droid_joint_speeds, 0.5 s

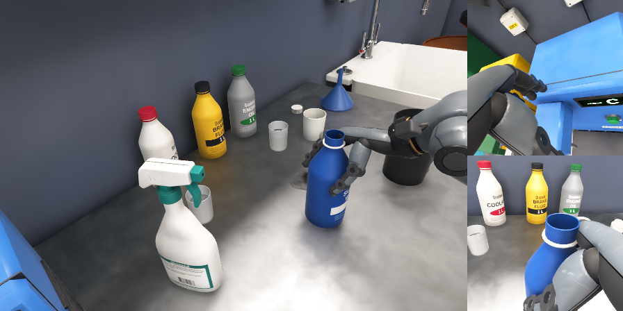R joints -32 24 43 130 43 -61 46, 357 -579 123, 52 24 -82, 53 -84 9, 64, tips 19 11 124, 27 90 127, 6 93 125, -17 92 121. L joints 103 32 -66 72 -110 86 -119, 600 -91 337, 0 0 -100, -100 0 0, 96, tips 17 13 122, 29 -106 123, 6 -107 125, -18 -107 121. Torso joints 702. Camera 402 -146 492, 23 -77 -60, -97 -22 -9

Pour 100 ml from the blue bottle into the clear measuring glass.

[-0.01, -0.01, 0.01, 0.00, 0.01, 0.00, -0.01, 0.29, -0.004, -0.067, 0.012, 0.000, 0.021, -0.001, 0.000, 0.037, 0.002, 0.001, 0.012, -0.002, 0.00, 0.00, 0.00, 0.00, 0.00, 0.00, 0.00, 0.00, 0.000, 0.000, 0.000, 0.000, 0.000, 0.000, 0.000, 0.000, 0.000, 0.000, 0.000, 0.000, 0.000]
